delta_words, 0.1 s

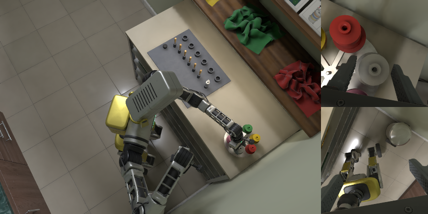R 98 1193 137, 0 100 0, -24 0 -97, 110. L 504 1562 267, 36 86 -35, -70 0 -72, 58. Base. Camera 1666, 1 95 32, 100 -1 0

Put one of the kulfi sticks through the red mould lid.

R right 0 L left 1 up 5 away 2 B500500500
